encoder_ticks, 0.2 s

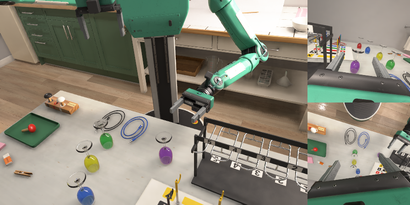R joints 111 40 -87 113 -68 98 -104, 482 -140 412, 0 0 -100, 0 100 0, 110. L joints 10 36 -38 112 -19 -8 -126, 587 106 140, 80 -60 0, -60 -80 1, 80. Torso joints 685. Camera 1198 90 670, -79 -11 -61, -5 99 -11
3315,2498,1053,3337,1270,3163,861,110,2161,2463,1612,3325,1832,1955,611,80,685

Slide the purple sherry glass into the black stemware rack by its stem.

3315,2498,1052,3336,1270,3163,861,110,2163,2457,1611,3317,1830,1958,610,74,685
